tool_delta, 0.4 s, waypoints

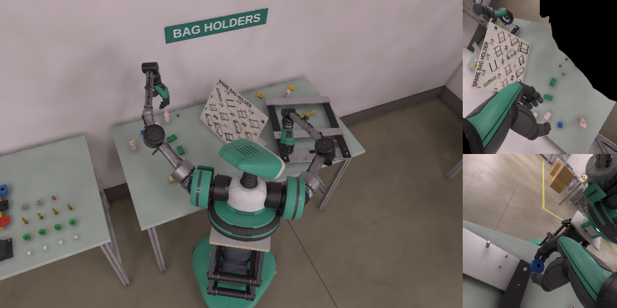R 413 1547 1211, 0 100 0, 8 0 -100, 25, tips 15 27 124, 24 67 125, 7 67 125, -10 42 56, -22 41 51. L -308 1295 1279, -46 89 2, -89 -46 4, 44, tips 15 -17 125, 21 -76 125, 4 -76 125, -12 -77 122, -27 -79 109. Base. Camera 1652, 5 80 60, 100 -6 0

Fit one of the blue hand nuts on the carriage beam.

R502504536499501493485t503525491i497485496m500488495r500500500l500500500 L500500500 B500500500
